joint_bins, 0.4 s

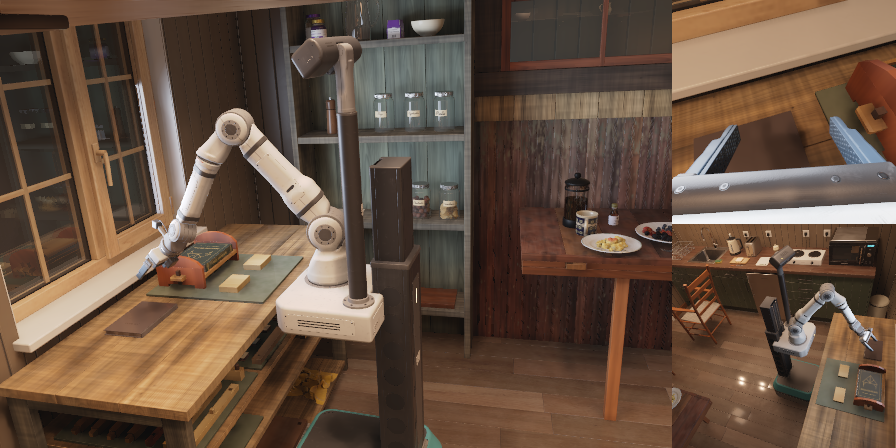R joints -14 32 120 46 -24 -27, 659 83 155, 73 -12 -68, -16 -99 0, 98. Torso joints 487. Base. Camera -544 1522 839, 34 -89 -31, -94 -33 -7

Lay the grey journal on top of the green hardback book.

118 150 92 202 174 32 228 128 128 128 128
